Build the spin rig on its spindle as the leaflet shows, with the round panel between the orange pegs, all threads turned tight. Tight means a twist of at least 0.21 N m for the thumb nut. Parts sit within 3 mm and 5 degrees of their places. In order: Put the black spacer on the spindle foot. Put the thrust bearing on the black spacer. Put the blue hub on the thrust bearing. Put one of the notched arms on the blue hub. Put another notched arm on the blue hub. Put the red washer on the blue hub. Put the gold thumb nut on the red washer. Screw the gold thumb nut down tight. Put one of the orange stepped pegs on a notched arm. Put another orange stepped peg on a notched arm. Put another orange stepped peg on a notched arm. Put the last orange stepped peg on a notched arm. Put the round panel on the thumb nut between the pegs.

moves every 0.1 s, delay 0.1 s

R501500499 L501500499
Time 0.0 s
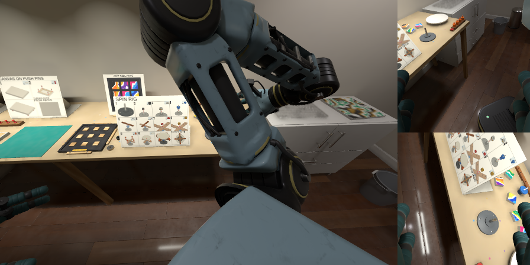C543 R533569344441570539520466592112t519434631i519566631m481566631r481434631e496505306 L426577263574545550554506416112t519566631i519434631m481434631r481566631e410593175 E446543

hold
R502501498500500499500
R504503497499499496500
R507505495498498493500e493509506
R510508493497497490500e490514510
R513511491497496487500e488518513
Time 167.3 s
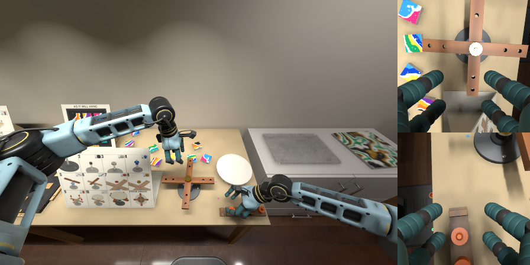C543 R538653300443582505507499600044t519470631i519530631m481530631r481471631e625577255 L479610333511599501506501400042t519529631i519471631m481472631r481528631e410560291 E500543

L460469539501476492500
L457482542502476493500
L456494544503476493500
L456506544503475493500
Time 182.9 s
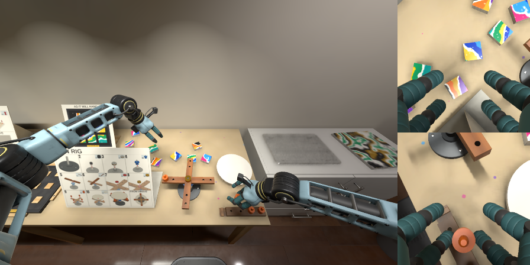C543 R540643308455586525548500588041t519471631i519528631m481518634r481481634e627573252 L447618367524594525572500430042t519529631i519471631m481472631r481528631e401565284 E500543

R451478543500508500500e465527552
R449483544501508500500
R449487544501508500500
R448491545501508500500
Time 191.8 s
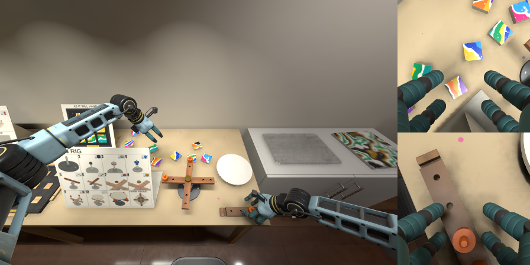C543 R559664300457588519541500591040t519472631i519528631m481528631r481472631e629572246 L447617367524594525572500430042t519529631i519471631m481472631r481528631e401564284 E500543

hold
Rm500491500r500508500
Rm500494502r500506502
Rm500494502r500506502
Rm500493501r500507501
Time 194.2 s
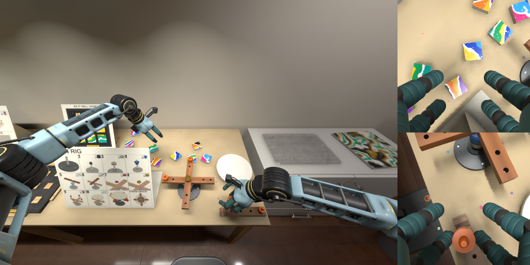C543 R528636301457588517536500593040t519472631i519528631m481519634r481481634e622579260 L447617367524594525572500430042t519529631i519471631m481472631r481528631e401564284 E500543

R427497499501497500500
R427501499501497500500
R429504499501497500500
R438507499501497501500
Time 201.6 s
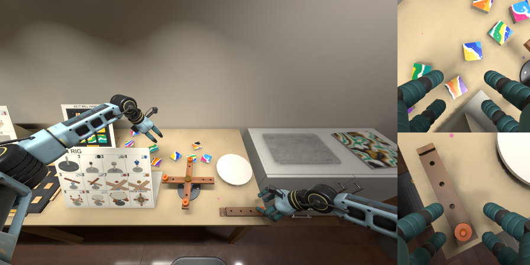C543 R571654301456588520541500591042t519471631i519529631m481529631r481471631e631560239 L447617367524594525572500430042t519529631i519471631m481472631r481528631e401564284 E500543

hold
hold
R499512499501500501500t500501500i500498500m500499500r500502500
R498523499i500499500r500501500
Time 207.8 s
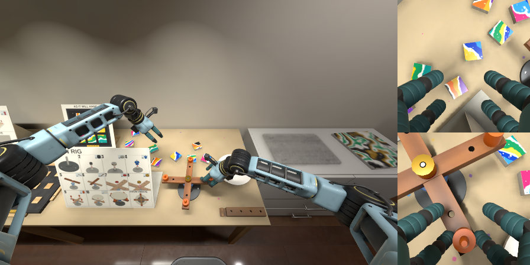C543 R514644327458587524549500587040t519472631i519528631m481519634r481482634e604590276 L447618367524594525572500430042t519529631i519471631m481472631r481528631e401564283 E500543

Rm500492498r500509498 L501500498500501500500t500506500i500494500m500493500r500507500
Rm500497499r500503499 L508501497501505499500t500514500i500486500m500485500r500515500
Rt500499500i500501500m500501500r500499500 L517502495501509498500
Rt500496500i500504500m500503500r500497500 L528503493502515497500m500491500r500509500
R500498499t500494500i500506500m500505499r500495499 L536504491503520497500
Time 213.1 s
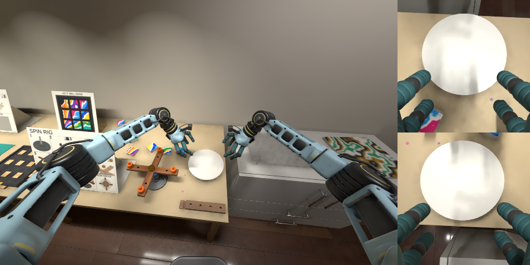C543 R539630355450587502503500600071t519457631i519543631m481543632r481457631e600579285 L489629357550587498496500400070t519543631i519457631m481457631r481543631e422574293 E500543

R499525498e498528502 L500526498e502528501
R499522499e499527502 L500523498e502527501
R499515499e499520502 L500515499e502520501
hold
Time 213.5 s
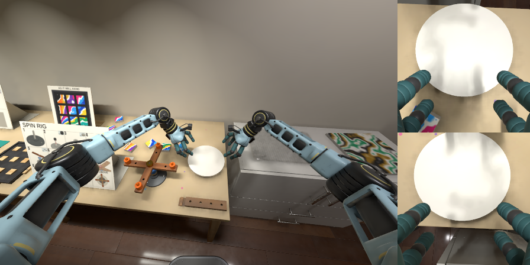C543 R538628356450587502504500600071t519457631i519543631m481543632r481457631e600579286 L489628357550587498496500400070t519543631i519457631m481457631r481543631e422574293 E500543

hold
R500500498
L499500498
hold
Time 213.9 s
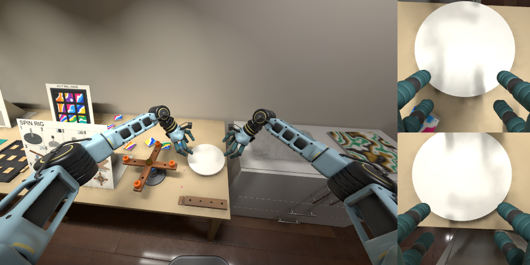C543 R539628356450587502504500600071t519457631i519543631m481543632r481457631e600579286 L489627358550587498496501400070t519543631i519457631m481457631r481543631e422574293 E500543

hold
R496509499 L499509498
R492519498 L499520498
R490533498 L499535498
R490543498 L499544498
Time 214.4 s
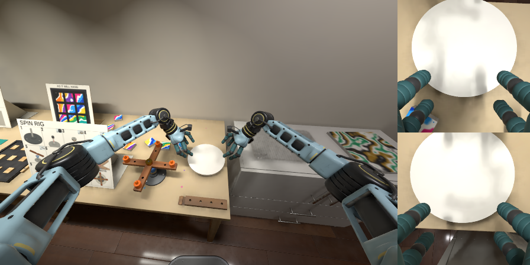C543 R537631356450587502503500600071t519457631i519543631m481543632r481457631e600580286 L489631358550587498496501400070t519543631i519457631m481457631r481543631e422575293 E500543

R492544498 L499544498
R495538498 L500537497
R495524499 L502524498
R494512499 L506512497
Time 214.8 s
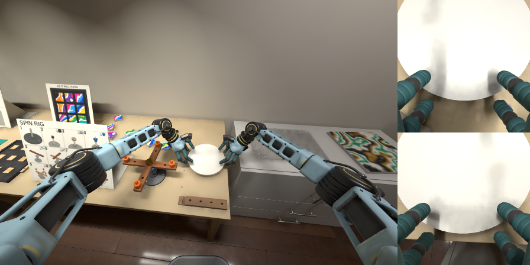C543 R535645355450587501503500600071t519457631i519543631m481543632r481457631e596585286 L489644357550586498496500400070t519543631i519457631m481457631r481543631e425580292 E500543

R492504499 L507504498
R492501499 L507501498
L505500499
hold
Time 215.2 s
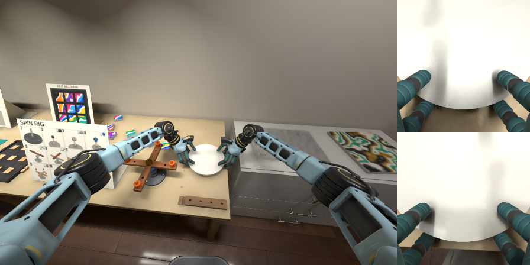C543 R533647355450587502503500600071t519457631i519543631m481543632r481457631e594586286 L491647357550587498496500400070t519543631i519457631m481457631r481543631e427582292 E500543

hold
R497499499m500500499 Lr500500501
Lm500500501
hold
Rr500501500
R497496499 L502496498r500499500
R497490499 L502490498m500501500
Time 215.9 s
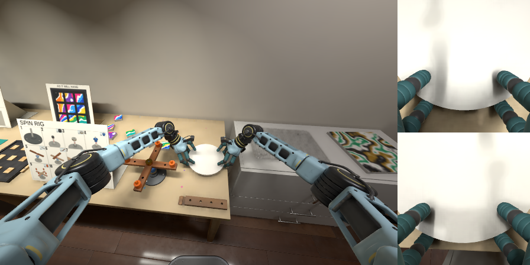C543 R533647355451587502503500600071t519457631i519543631m481543631r481456631e594586286 L491647357550587499496501400070t519543631i519457631m481456631r481544631e428582292 E500543

R498479499 L503479498
R499466498 L503466497m500502500r500499500
R501455497m500500501 L505455497
R503447496 L508448495r500498500
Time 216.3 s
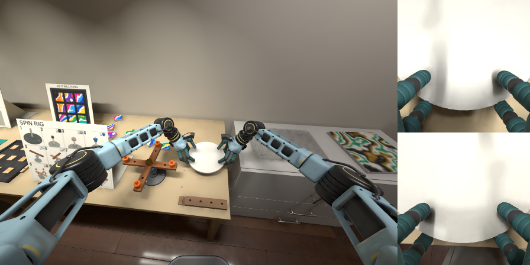C543 R533640355451587502504500600071t519457631i519543631m481543631r481456631e595584286 L491640357550587499496501400070t519543631i519457631m481456631r481544631e426580292 E500543

R509444495m500499501r500502500 L514444494m500503500
R515444492 L519444491
R522448489 L527447489
R529452487r500502500 L534451486m500503500
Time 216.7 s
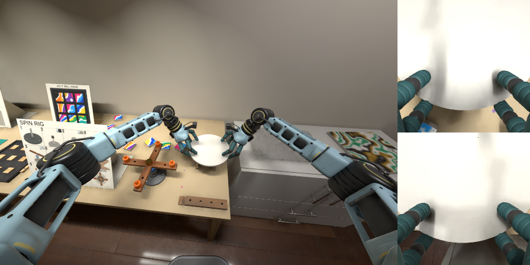C543 R537623354451587502504499600071t519457631i519543631m481544631r481456631e601578286 L495623356550587499497501400070t519543631i519457631m481456631r481543631e423573294 E500543

R536458484 L540457483
R541464482r500503500 L546464481
R546472481m500498500 L550472480m500504500
R549480480 L553480479
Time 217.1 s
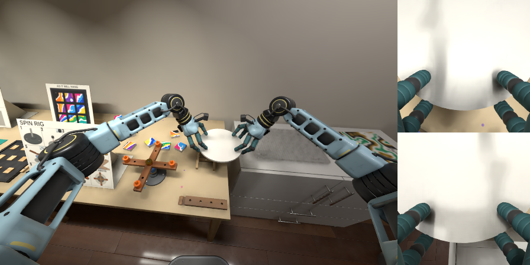C543 R551609349451587503504499600071t519457631i519543631m481544631r481456631e611572279 L510609351550587499496500400070t519543631i519457631m481456631r481544631e429567297 E500543

R551487479 L555487478
R551495478 L556494477
R547500480 L552500479500500499500r500497500
R540505482 L545505481
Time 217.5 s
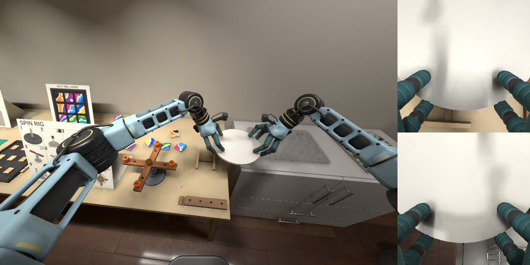C543 R566607344450587502504499600071t519457631i519543631m481543631r481456631e618570272 L524607346549587498496500400070t519543631i519457631m481456631r481544631e436565299 E500543

R528506487m500498499 L532506486m500504500
R515504492 L519504491
Rr500504500
hold
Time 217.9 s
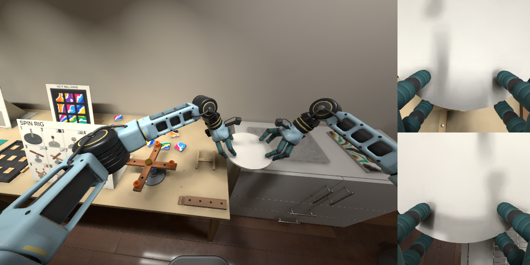C543 R575609340450587502503500600071t519457631i519543631m481544630r481456631e622568265 L534609342550587498496500400070t519543631i519457631m481457631r481544631e444566299 E500543

hold
hold
Rm500497501 B500500501
Lm500505500r500496500 B500501504
B500502507
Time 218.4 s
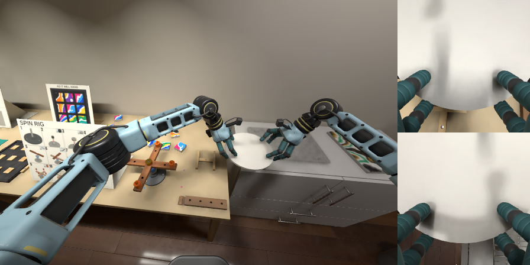C543 R576609340450587502503500600071t519457631i519543631m481544630r481457631e622568265 L535609342550587498496500400070t519543631i519457631m481457631r481544631e444566299 E500543

R496499499 B500503509
B500503511
Rm500496501r500504501 B500504513
Lr500496501 B499504515
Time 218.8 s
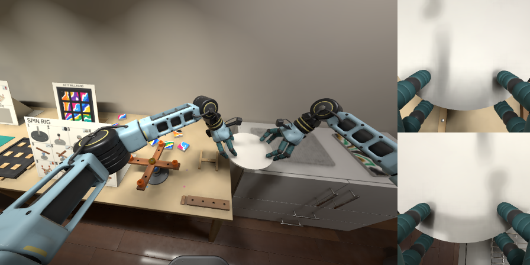C543 R576609340450587502503500600071t519457631i519543631m481544631r481457631e622568265 L534609342550587498496500400070t519543631i519457631m481457631r481543631e444566299 E500543

Lm500505501 B499504516
Rm500496500 B500504516
B500505517
B500505517
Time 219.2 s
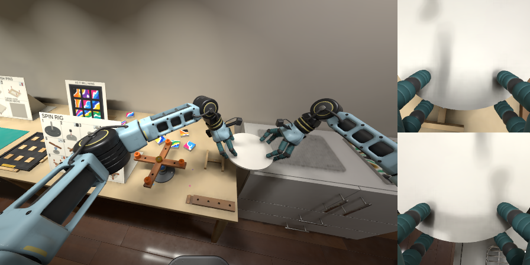C543 R576609340451587502504500600071t519457631i519543631m481543632r481457631e621568266 L534609342550587498496500400070t519543631i519457631m481457631r481544631e443566299 E500543

Lr500495500 B499504516
Lm500505500 B499504514
B500504513
B500503512
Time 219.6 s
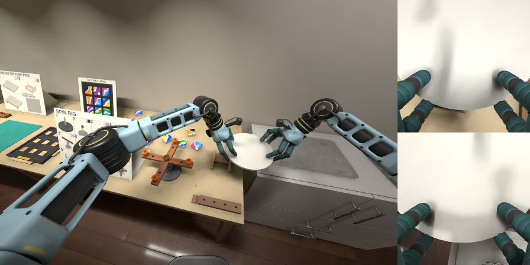C543 R576609340451587502504500600071t519457632i519543631m481543631r481456631e622568265 L535609342550587498496500400070t519543631i519457631m481457632r481543631e444566299 E500543

Rr500505500 B500502509
Rm500497500 B500502507
Rm500497500 Lm500505499
Rm500496499 B500500502
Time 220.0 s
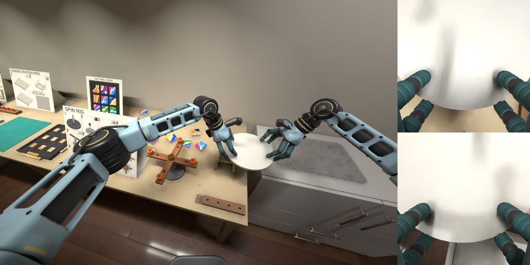C543 R576609340451587502504500600071t519457631i519543631m481543631r481457631e622568265 L535609342550587498496500400070t519543631i519457631m481457632r481543631e444566299 E500543

Rm500496499 Lr500495499 B500500502
B500501504
B500502507
B500503510
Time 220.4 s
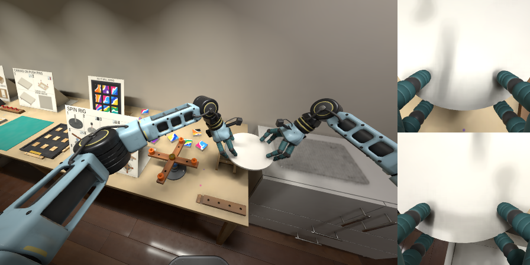C543 R576609340450587502503500600071t519457632i519543631m481543630r481457631e622568265 L534609342550587498496500400070t519543631i519457631m481457631r481543631e444566299 E500543

B499504512
Lm500506501r500495501 B499504513
Rm500496501 B500504515
B500504516
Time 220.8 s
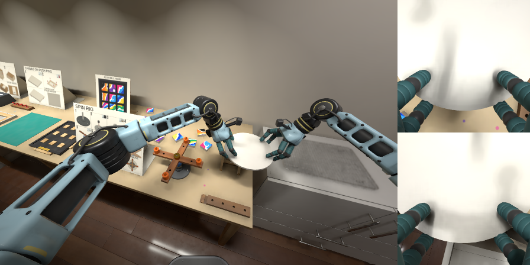C543 R576609340451587502503500600071t519457631i519543631m481543630r481457631e622568265 L535609342550587498496500400070t519543631i519457631m481456631r481543630e444566299 E500543

Rr500505500 B500505517
B500505517
B500504516
Rr500505500 B499504515
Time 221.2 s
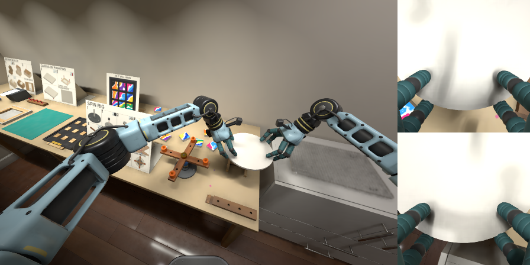C543 R576609340450587502503500600071t519457631i519543631m481543631r481457631e622568265 L534609342550587498496500400070t519543631i519457631m481457631r481543631e444566299 E500543

Rr500505499 B499504514
B500503513
B500503510
Rr500504500 Lm500506500 B500502508
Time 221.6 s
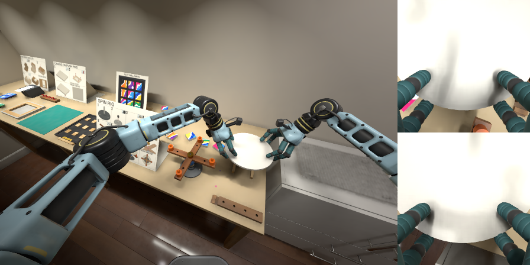C543 R576609340451587502504500600071t519457631i519543631m481544631r481457630e622568266 L535609342550587498496500400070t519543631i519457631m481457631r481543631e444566299 E500543

Rm500495500 B500501505
hold
B500501501
Rr500504501 B500501503
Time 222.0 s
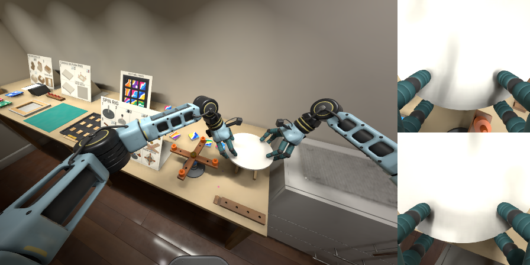C543 R576609340451587502504500600071t519457631i519543631m481543631r481457630e622568265 L535609342550587498496500400070t519543631i519457631m481457631r481543631e444566299 E500543

Lm500506500 B500502506
B500502509
B499503512
B499504514
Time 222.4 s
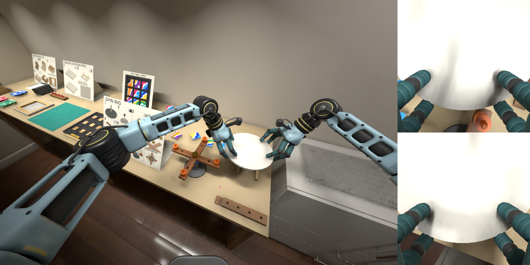C543 R576609340450587502504500600071t519457631i519543631m481543631r481456631e622568265 L534609342550587498496500400070t519543631i519457631m481457631r481543631e444566299 E500543

B500504515
Rr500505501 B500504515
B500505516
B500505517
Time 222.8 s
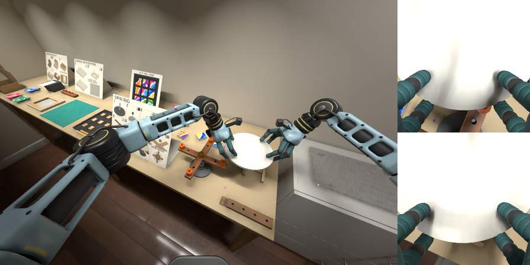C543 R576609340451587502504500600071t519457631i519543631m481543631r481456631e622568265 L535609342550587498496500400070t519543631i519457631m481457631r481543631e444566299 E500543

Rr500506500 B499504517
Rm500496501 B499504516
B500504514
B500504512
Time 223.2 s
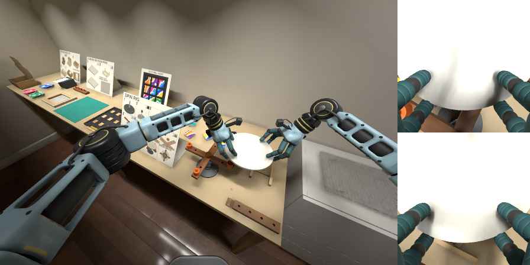C543 R576609340451587502503500600071t519457631i519543631m481543631r481457631e622568266 L535609342550587498496500400070t519543631i519457631m481457631r481543631e444566299 E500543

B500503511
Rm500495500 B500502509
B500501506
hold
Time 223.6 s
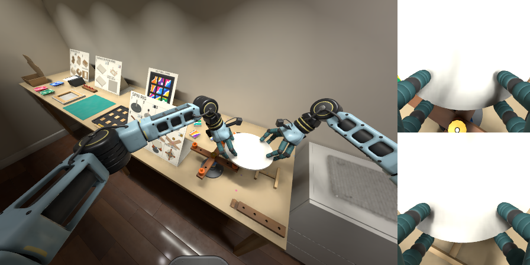C543 R576609340451587502503500600071t519457631i519543631m481543632r481457631e622568265 L535609342550587498496500400070t519543631i519457631m481457631r481543631e445566299 E500543

B500501502
B500502505
B500503509
B499503513
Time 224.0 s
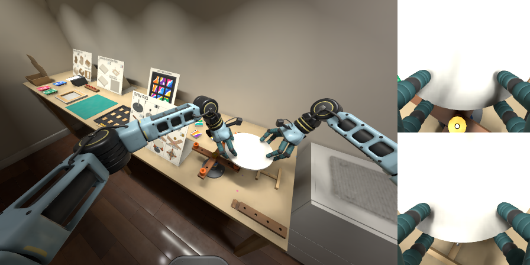C543 R576609340450587502504500600071t519457631i519543631m481543631r481457631e622568265 L534609342550587498496500400070t519543631i519457631m481457631r481543631e444566299 E500543

Rr500505500 B499504514
Rm500495499r500505499 B500504513
B500503510
B500501506
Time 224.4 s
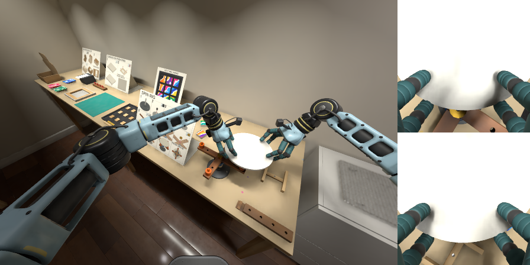C543 R576609340451587502503500600071t519457631i519543631m481543631r481457631e622568265 L534609342550587498496500400070t519543631i519457631m481457631r481543631e444566299 E500543

hold
Lr500494500
hold
hold
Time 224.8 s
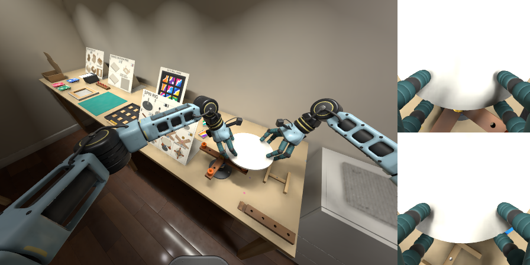C543 R576609340450587502504500600071t519457631i519543631m481543631r481457630e622568265 L535609342550587498496500400070t519543631i519457631m481457631r481543631e444566299 E500543

Rm500495501r500505501
hold
hold
R490500501500499501500 L494499498500499500500
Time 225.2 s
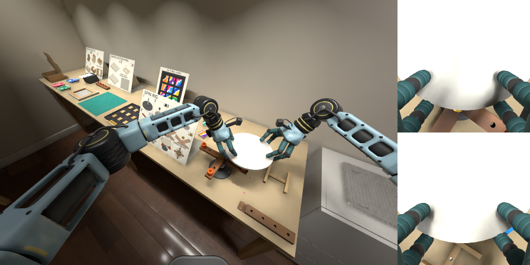C543 R576609340451587502504500600071t519457631i519543631m481543631r481457631e622568265 L535609342550587498496500400070t519543631i519457631m481457631r481543631e444566299 E500543

R482500503500497501500 L487500498500497500500
R472500506500496500500 L476500498500496499500
R465499508500494500500 L469500498500494499500
R460499509500493500500 L464500498500494499500
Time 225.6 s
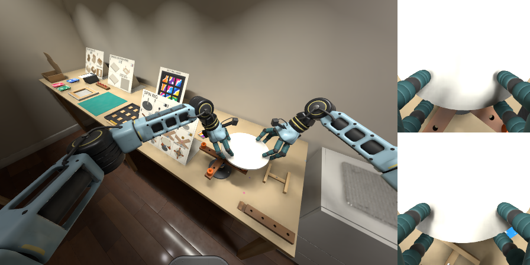C543 R570609342450587500500500600071t519457631i519543631m481543631r481457631e619570269 L528609342550587501501500400070t519543631i519457631m481457631r481543631e437567299 E500543

R458499509500493501500r500506501 L463500498500493499500
R458501509501493501500m500496500 L463502499500493500500
R459504509501493501500r500506500 L464504499500493500500
R464507507501494500500 L470506498500494500500
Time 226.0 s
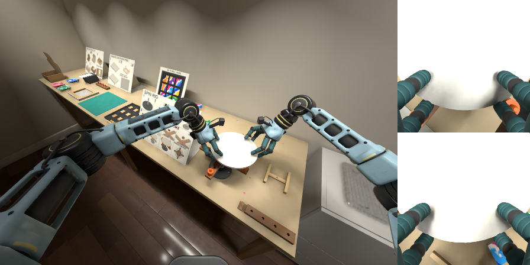C543 R559609345450587496493500600071t519457631i519543631m481543631r481457632e615572275 L518609342550587504508501400070t519543631i519457631m481457631r481543631e429567297 E500543

R471508505500495500500 L476507498r500495500
R480505503 L485506498500497499500
hold
hold
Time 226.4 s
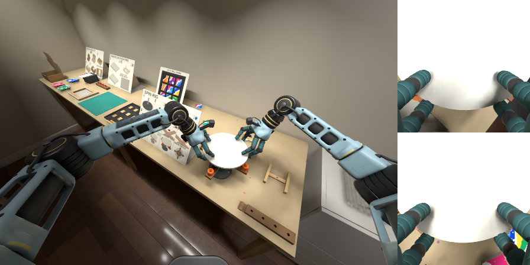C543 R552612347451587493488501599071t519457631i519543631m481543631r481457631e610573280 L510612342549587507512500401070t519543631i519457631m481457631r481543631e421568294 E500543

L501499498500500500500
hold
hold
R496503498 L501502499
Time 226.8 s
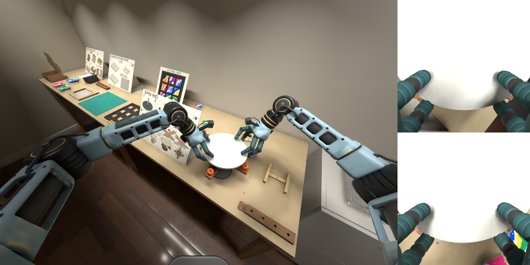C543 R551612347451587493487500599071t519457631i519543631m481543631r481457631e609574281 L510612342549587507513500401070t519543631i519457631m481457631r481543631e420569294 E500543

R496506498 L501506498
R496509497 L501509498
R497509498 L501509498
R497509498 L501509498r500496500
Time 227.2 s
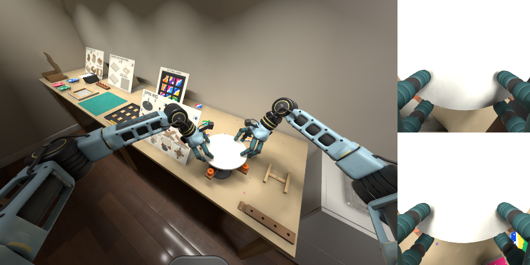C543 R551615347451587493487500599071t519457631i519543631m481543631r481457631e609574280 L510615342549587507513500401070t519543631i519457631m481457631r481543631e420570294 E500543

R497509498 L501509498
R497509498 L501509499m500506499
R497508499 L501508499
R497508499 L501507499
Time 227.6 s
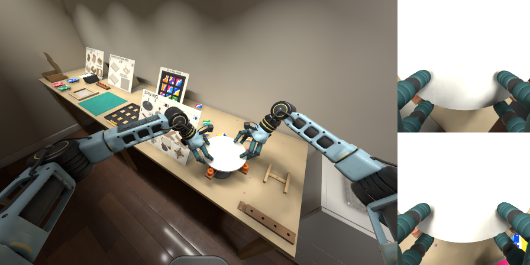C543 R551618346451587493487500599071t519457631i519543631m481543631r481457631e609576280 L510618342549587506513500401070t519543631i519457631m481458631r481543631e420571293 E500543

R497507499 L501507498
R497506498 L501506498m500505500
R497505498r500505500 L501506498m500505501
R497504498
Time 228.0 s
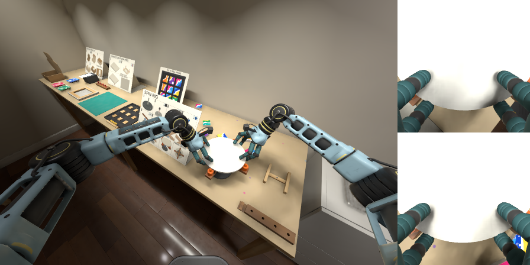C543 R551620347451587494487500599071t519457631i519543631m481543631r481457631e609576280 L510620342549587507513500401070t519543631i519457631m481458630r481543631e420572293 E500543

hold
Lr500496501
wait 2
R498500499 L500500499
R500500499 L499500499
R502500499 L497500499
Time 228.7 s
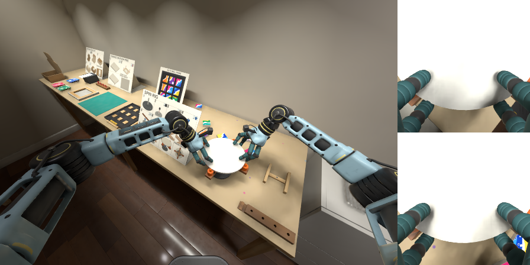C543 R551621347451587494487500599071t519457631i519543631m481543631r481457631e609577280 L510621342549587507513500401070t519543631i519457631m481458631r481543631e420572293 E500543

R504499499 L495500498r500496500
R506497500r500504500 L492498498m500503501
R509494500m500499500r500502500 L489494497
R510485500500500502500m500502500r500497500 L488485497500500498500m500497500r500502500
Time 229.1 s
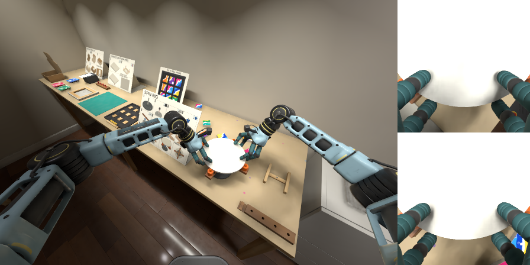C543 R552621347451587493487500599071t519457631i519543631m481540631r481461631e609576279 L509621341549587507513500401070t519543631i519457631m481461631r481540632e419572293 E500543

R511476500500500504500m500503500r500496500 L487476497500500496500m500496499
R511462499499500509500m500503500 L487462497501500491500r500503499
R512451498499500513500 L486451495501500487500
R512442496498500517500 L487443494502500483500
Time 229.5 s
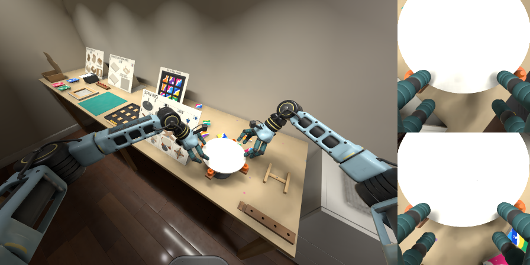C543 R556614347447585493487500599071t519457632i519543631m481542631r481458631e611575279 L505614341553585507513500401070t519543631i519457631m481458631r481542631e414571291 E500543

R511441495498500518500r500499500 L488442492502501482500m500499500r500501500
R508448494498499516500 L491449493501501484500
R505459495499499513500 L493459494501501487500
R503474497 L496474496500500491500
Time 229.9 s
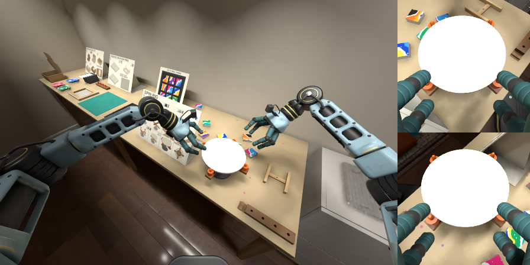C543 R559596346433574492488500599071t519457631i519543631m481542631r481457631e613571278 L502596339567574509513501401070t519543631i519457631m481457631r481543631e406569286 E500543

R501486498499500505500 L498486498500500495500
hold
hold
R499500498500500500500
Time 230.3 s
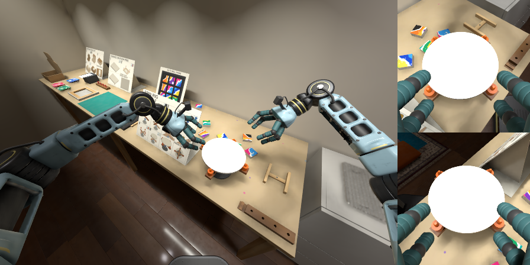C543 R560590346427568491487500599071t519457632i519543631m481542631r481457631e613570277 L501589338572568510513500401070t519543631i519457631m481457631r481543631e404568285 E500543

hold
hold
R500499499
hold
hold
